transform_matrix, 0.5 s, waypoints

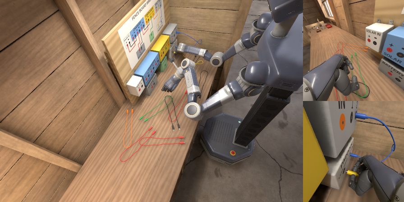R 691 -333 39, 49 -4 -87, -8 -100 0, 1, tips 18 36 106, 20 58 108, 7 45 62, -10 43 56, -22 41 51. L 554 200 180, 42 -12 -90, -29 -96 0, 11, tips 17 -29 106, 18 -66 108, 6 -44 74, -10 -40 66, -21 -39 60. Base. Camera 201 833 1047, 37 -46 -81, -88 -44 -16
right matrix: 0.871 -0.075 0.486 0.691 -0.066 -0.997 -0.037 -0.333 0.488 0.000 -0.873 0.039; gripper: 0.001; thumb: 0.018 0.036 0.106; index: 0.020 0.058 0.108; middle: 0.007 0.045 0.062; ring: -0.010 0.043 0.056; little: -0.022 0.041 0.051
left matrix: 0.862 -0.291 0.415 0.554 -0.264 -0.957 -0.122 0.200 0.433 -0.004 -0.901 0.180; gripper: 0.011; thumb: 0.017 -0.029 0.106; index: 0.018 -0.066 0.108; middle: 0.006 -0.044 0.074; ring: -0.010 -0.040 0.066; little: -0.021 -0.039 0.060
base: 0.000 0.000 0.000

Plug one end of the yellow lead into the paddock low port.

right matrix: 0.870 -0.073 0.488 0.695 -0.063 -0.997 -0.036 -0.334 0.489 0.001 -0.872 0.042; gripper: 0.000; thumb: 0.019 0.048 0.100; index: 0.021 0.047 0.102; ring: -0.010 0.044 0.056; little: -0.021 0.041 0.051
left matrix: 0.862 -0.291 0.415 0.555 -0.264 -0.957 -0.122 0.200 0.433 -0.004 -0.901 0.180; ring: -0.010 -0.040 0.065
